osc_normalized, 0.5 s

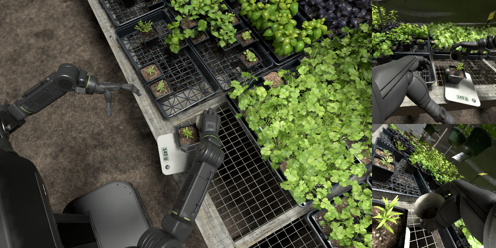R 638 94 150, 17 35 -92, 55 75 38, 54, tips 12 7 105, 18 75 105, 3 73 105, -10 68 102, -23 70 92. L 400 257 219, 16 -72 -67, -98 -21 0, 81, tips 13 24 95, 18 -103 96, 3 -103 97, -10 -103 94, -24 -98 77. Camera 419 -178 1007, 17 32 -93, 89 -45 0

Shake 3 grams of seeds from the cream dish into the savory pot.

[-0.077, 0.038, -0.031, -0.060, -0.435, 0.224, 0.03, 0.000, 0.000, 0.000, 0.000, 0.000, 0.000, 0.000, 0.000, 0.000, 0.000, 0.000, 0.000, 0.000, 0.000, 0.000, 0.000, 0.000, 0.000, 0.000, 0.000, 0.000, -1.00, 0.000, 0.000, 0.000, 0.000, 0.000, 0.000, 0.000, 0.000, 0.000, 0.000, 0.000, 0.000, 0.000, 0.000, 0.000]
